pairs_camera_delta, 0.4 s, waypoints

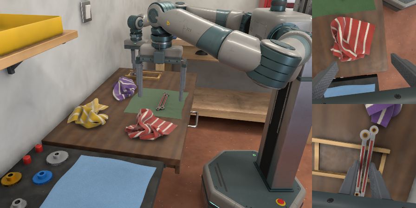R -110 -206 1480, 0 89 45, -98 -10 19, 24. L 15 -31 862, -1 89 45, 98 10 -18, 128. Base. Camera 1333, 1 -89 -45

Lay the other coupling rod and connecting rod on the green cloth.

R: position x=+88 y=+44 z=-123 rotation rx=-0.1 ry=+0.0 rz=+0.0 grip=-12 | L: position x=+0 y=+0 z=+0
